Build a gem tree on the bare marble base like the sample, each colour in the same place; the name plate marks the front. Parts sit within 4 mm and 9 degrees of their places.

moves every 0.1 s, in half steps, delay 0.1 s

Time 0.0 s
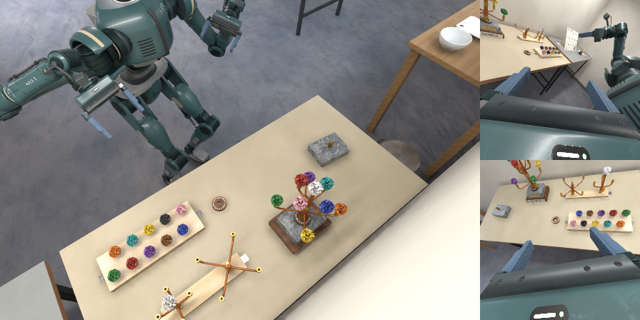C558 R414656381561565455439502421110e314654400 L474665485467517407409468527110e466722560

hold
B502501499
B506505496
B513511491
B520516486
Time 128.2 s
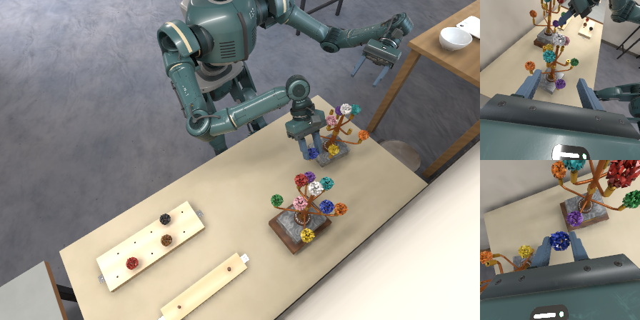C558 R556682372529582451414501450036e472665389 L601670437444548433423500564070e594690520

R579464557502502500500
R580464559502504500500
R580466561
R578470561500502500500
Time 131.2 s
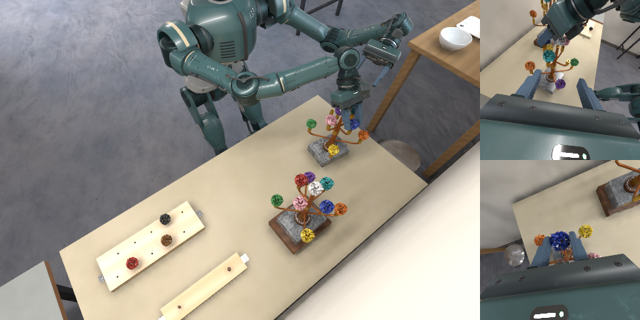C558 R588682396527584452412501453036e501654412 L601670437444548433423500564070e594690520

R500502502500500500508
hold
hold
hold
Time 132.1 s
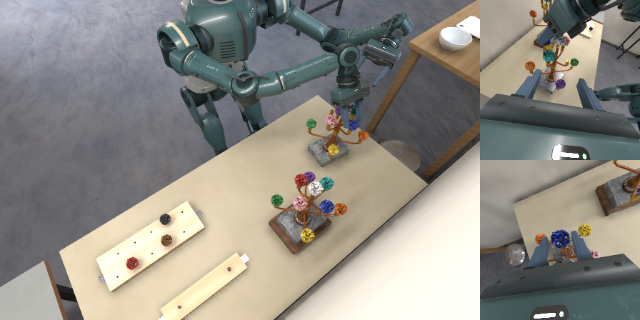C558 R587677397527583452411501453044e501651411 L601670437444548433423500564070e594690520

R442478472498502500506
R426494450496504501500
R419504441496504501500e429512433
R416512438496506501500e417504433
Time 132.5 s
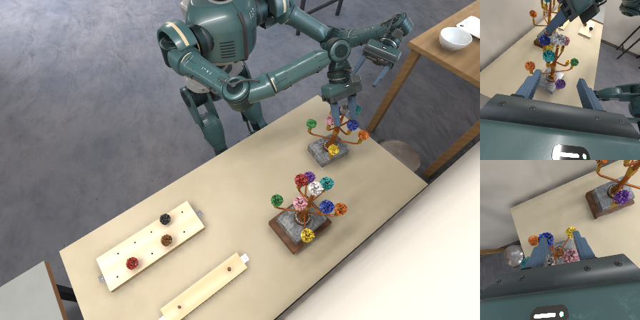C558 R574673391526582450411501455050e489653399 L601670437444548433423500564070e594690520

R417516435496506501500
R417518435496504501500
R418518437496504501500
R418518437496508499500
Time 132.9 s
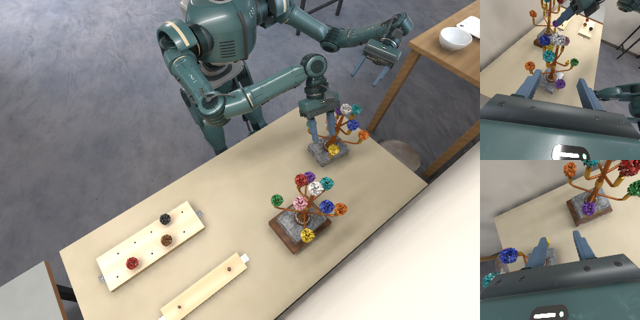C558 R556677377524581446409499458050e471655388 L601670437444548433423500564070e594689520

R418518437496510499500
R416520438496512501500
R416520438496514501500
R416522438496516501500
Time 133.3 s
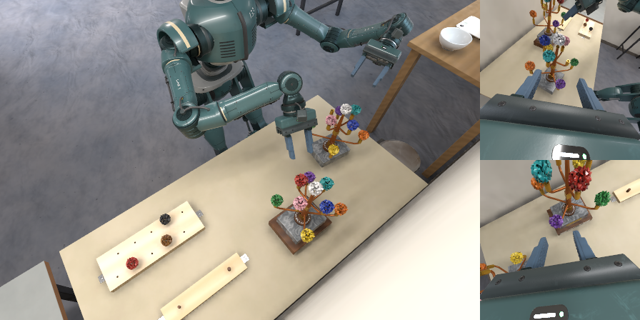C558 R537681364521579442406499465050e453659383 L601670437444548433423500564070e594689520

R414522440498518500500
R412522440498520500500
R412522440496522501500
R413524442496524501500
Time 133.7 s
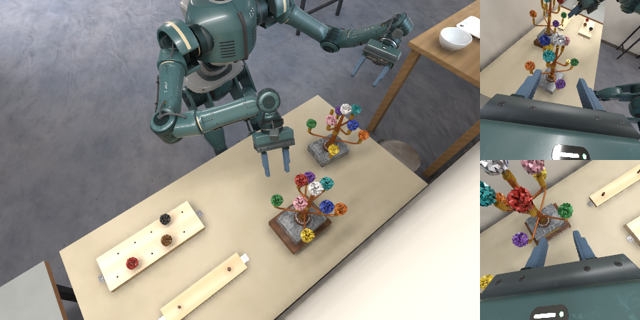C558 R518686351512577438402498478050e437661382 L601670437444548432423500564070e594689520

R413524442498526500500
R413524442498528500500
R411524443496528501500
R409524445496528501500
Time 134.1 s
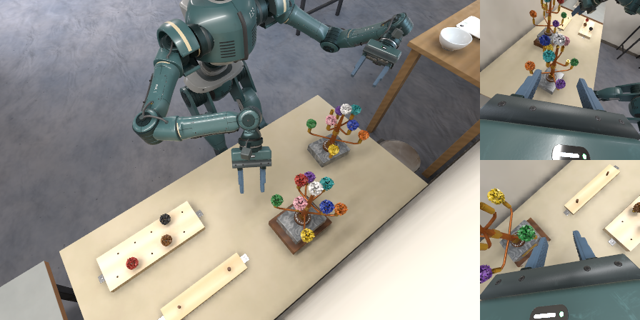C558 R499691339500576435400498498050e425663384 L601670437444548432423500564070e594689520

R409524445496530501500
R409524447498530500500
R409524447498530500500
R410524449496528501500
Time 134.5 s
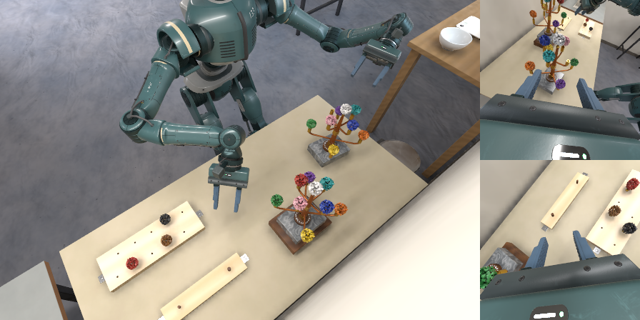C558 R479696328485575435402498520050e416664386 L601670437444548432423500564070e594689520

R408522449496528501500e467492510
R406520452496526501500
R406520454496526499500
R405520456496524501500
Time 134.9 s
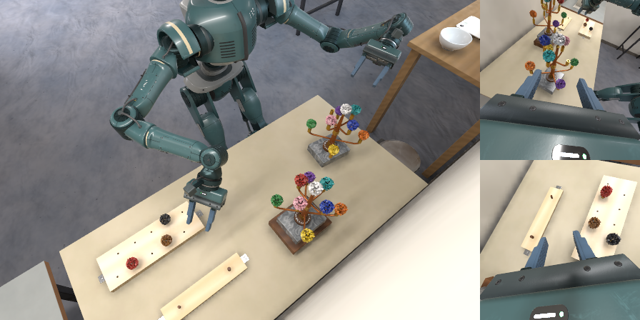C558 R459701317472573438408498539050e409663389 L601670437444548432423500564070e594690520

R403518458496522501500
R402514463494518501500
R401512467494516501500
R401514469494514501500
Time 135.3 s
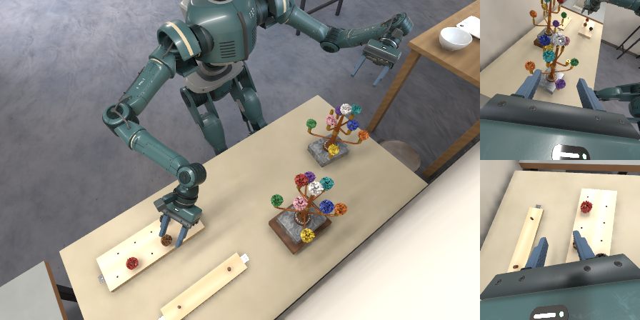C558 R438705309462571440415500553050e402662392 L601670437444548432423500564070e594690520

R401518471496514501500
R406526472496514501500
R418534472496512501500
R448538479
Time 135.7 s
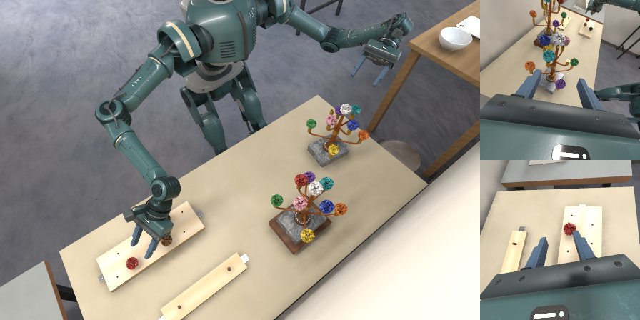C558 R417709303456569442421501562050e398663395 L601670437444548432423500564070e594690520

R476536490498502502500
R493522497
R498510498
hold
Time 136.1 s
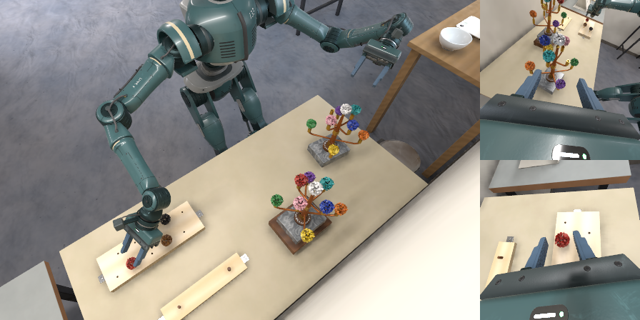C558 R412716300454568443423501563050e399664395 L601670437444548433423500564070e594690520

hold
hold
R499514496
R497528492
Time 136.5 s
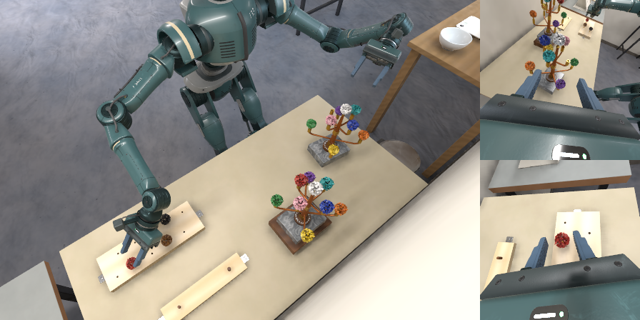C558 R412717300454568443423501563050e399664394 L601670437444548432423500564070e594690520

R494536491
R492536491
R493532493
R495524495
